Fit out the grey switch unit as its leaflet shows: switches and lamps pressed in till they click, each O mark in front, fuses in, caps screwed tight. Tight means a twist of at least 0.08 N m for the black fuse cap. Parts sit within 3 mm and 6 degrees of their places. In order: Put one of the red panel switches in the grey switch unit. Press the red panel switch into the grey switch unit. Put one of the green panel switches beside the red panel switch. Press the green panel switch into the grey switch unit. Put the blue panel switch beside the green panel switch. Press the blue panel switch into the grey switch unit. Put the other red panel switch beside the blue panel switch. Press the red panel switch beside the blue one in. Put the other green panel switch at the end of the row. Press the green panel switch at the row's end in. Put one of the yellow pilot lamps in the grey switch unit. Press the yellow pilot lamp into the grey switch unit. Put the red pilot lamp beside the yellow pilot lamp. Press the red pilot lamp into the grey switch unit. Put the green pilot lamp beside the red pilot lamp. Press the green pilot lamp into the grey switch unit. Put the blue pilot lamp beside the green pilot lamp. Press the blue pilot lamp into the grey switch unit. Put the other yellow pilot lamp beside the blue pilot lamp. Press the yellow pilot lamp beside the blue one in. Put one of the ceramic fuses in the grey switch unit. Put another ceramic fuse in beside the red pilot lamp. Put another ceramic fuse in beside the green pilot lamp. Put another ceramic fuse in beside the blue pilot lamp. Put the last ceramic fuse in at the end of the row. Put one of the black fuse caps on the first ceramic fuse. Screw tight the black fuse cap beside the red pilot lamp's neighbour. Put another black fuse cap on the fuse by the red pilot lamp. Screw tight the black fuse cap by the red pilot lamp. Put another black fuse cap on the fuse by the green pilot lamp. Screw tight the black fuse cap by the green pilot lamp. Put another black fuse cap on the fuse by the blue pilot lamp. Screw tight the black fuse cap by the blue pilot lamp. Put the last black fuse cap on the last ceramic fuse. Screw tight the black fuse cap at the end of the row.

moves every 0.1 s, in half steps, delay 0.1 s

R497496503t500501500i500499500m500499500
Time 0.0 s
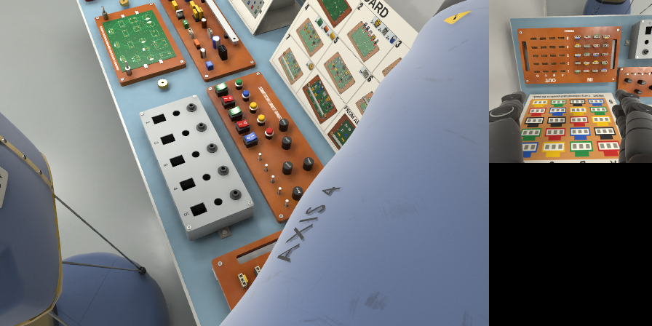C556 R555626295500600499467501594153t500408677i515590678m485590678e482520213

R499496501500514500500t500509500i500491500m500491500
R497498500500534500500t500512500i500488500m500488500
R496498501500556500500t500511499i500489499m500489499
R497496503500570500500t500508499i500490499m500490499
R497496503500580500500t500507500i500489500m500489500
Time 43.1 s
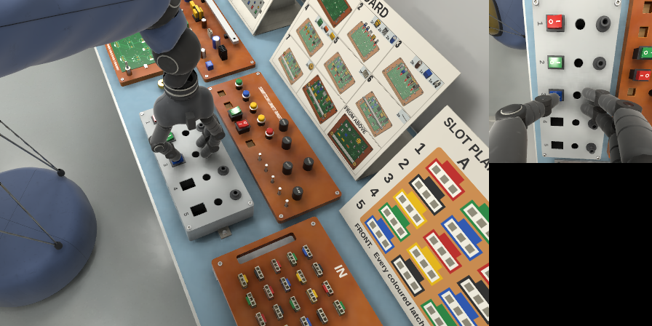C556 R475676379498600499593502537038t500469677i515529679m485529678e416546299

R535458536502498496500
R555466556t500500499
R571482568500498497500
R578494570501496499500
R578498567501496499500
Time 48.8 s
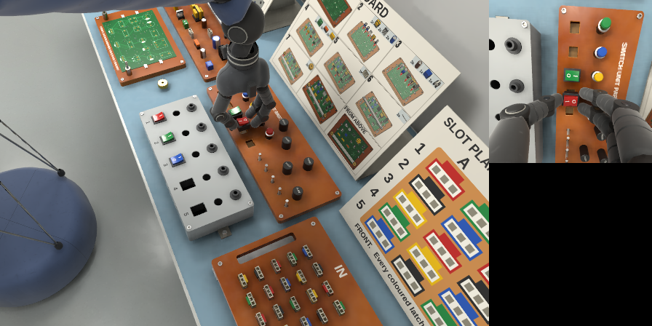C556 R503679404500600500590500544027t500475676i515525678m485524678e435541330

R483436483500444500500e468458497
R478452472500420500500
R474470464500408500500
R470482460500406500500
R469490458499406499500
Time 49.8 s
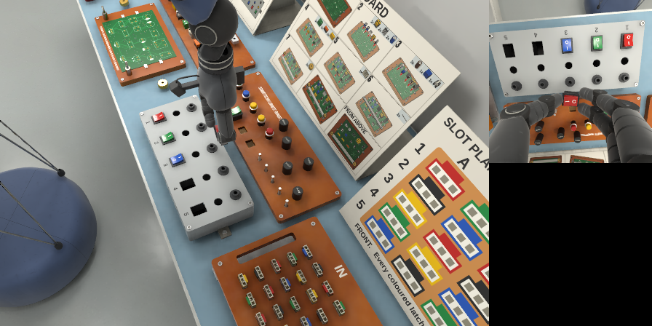C556 R491668385500600500464500593027t500475676i515525678m485524678e417525323

R469496458499406499500e472478493
R469496458500406500500e472476495
R469496458500406500500
R469498458500406500500
R469498458499406499500
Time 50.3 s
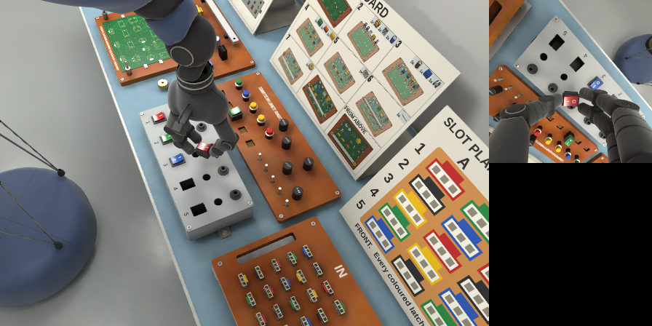C556 R482667373500600500403500524027t500475676i515525678m485524678e405516320

R469500458499408499500
R467502457500420500500e478512460
R467508460500436500500e485546423
R475516469500462500500e497548436
R488518484499486501500e509528474
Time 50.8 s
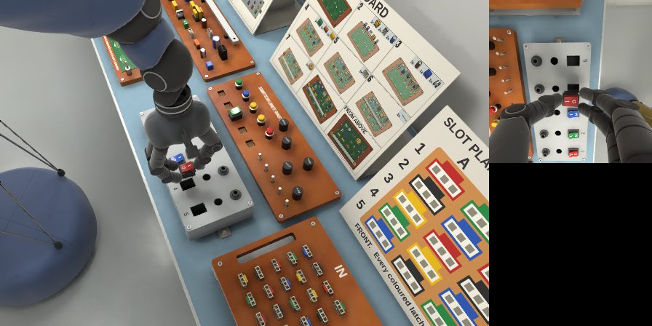C556 R475670362500600501408501461027t500475676i515525678m485524678e398520309

R496514498
R497508503497500500500
R497502503
R496500501
hold
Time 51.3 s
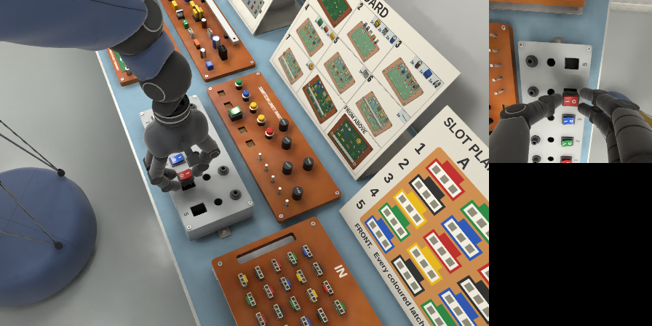C556 R475673362500600500408500460027t500475676i515525678m485524678e400521309

R497498500
hold
hold
R499502501500496500500
R501506501501492499500
R500510500
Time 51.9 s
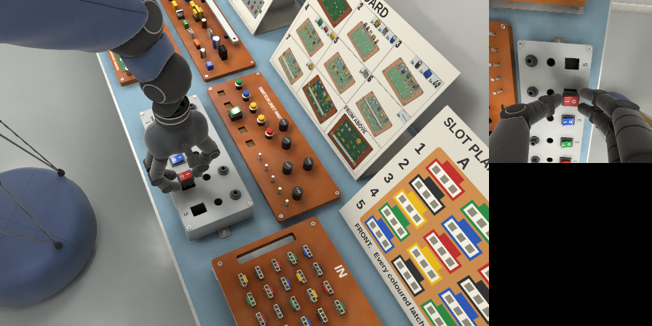C556 R475674362500600500410500457027t500475676i515525678m485524678e401522309

R499514499500498500500
R497514500
R499510501
R497504503
hold
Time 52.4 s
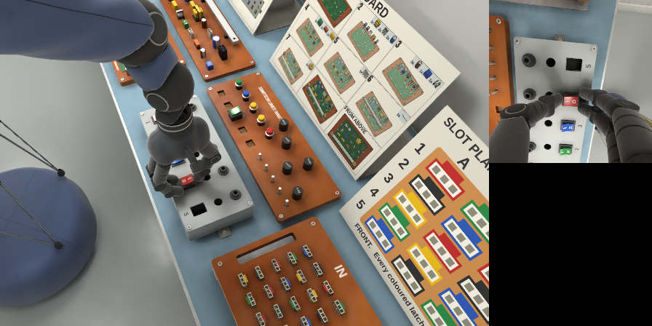C556 R475677362500600500410500457027t500475676i515525678m485524678e403523308

R497498500
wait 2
Rt500502499
Rt500501500i500499500m500499500
Rt500499500i500501500m500501500
Rt500498500i500502500m500502500
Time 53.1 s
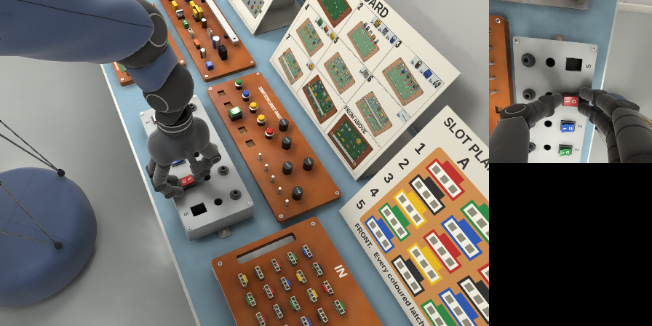C556 R475678362500600500410500457028t500475676i515525678m485524678e403524308

Rt500496500i500504500m500504500
Ri500504500m500504500
Rt500497500i500502500
Rt500498500m500503500
R497496503t500498500
R496484501
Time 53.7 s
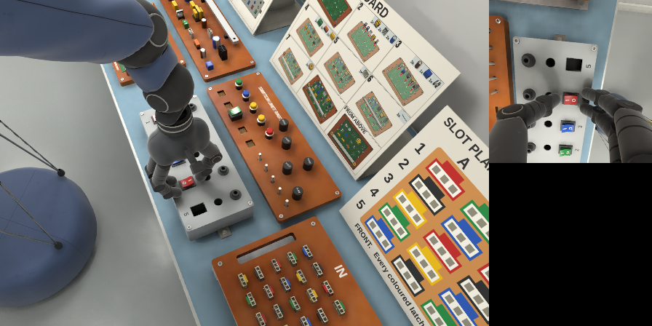C556 R475678362500600500410500457036t500470676i515529678m485529678e403524308

R490474498
R476474491
R464486486
R461498483i500501500
R467508484
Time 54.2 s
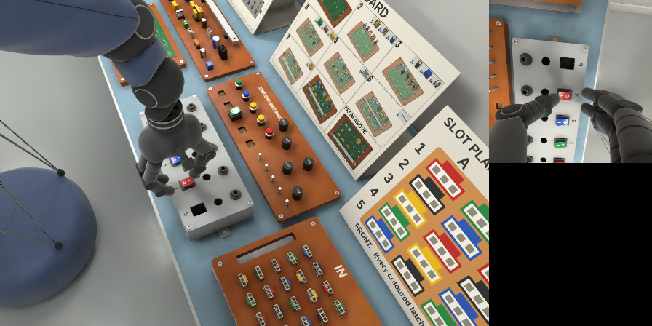C556 R471674360500600500410500457038t500469676i515529678m485530678e398521306

R479514492
R492514499
R497514503m500499500
R496518501t500499501
R494518500
